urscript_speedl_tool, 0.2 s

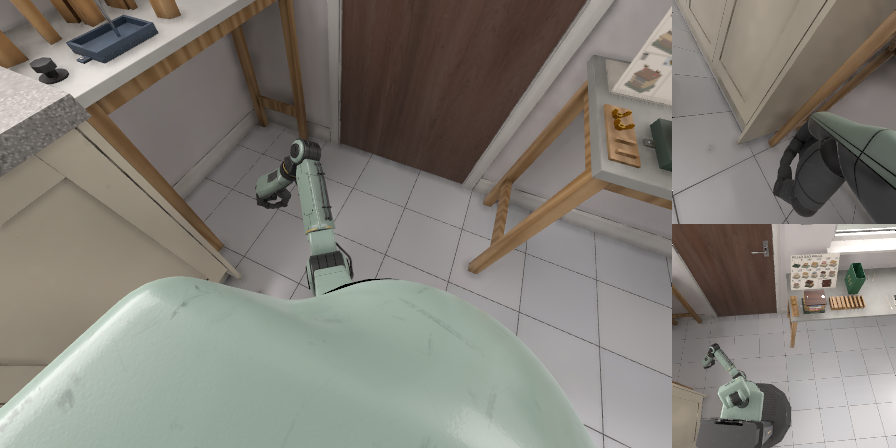R -214 733 499, -3 100 0, -100 -3 -7, 0, tips 22 48 128, 25 63 131, 8 53 78, -13 51 69. Base. Head 34 60. Camera 1135, 0 86 50, 100 0 0

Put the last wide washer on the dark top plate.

speedl(in_tool([0.000, -0.003, 0.087, 0.00, 0.00, 0.00]), a=5)
rq_move(255)
set_thumb([0.000, 0.000, 0.000])
set_index([0.000, 0.000, 0.000])
set_middle([0.000, 0.000, 0.000])
set_ring([0.000, 0.000, 0.000])
set_base([0.000, 0.000, 0.00])
set_head([0.00, 0.00])
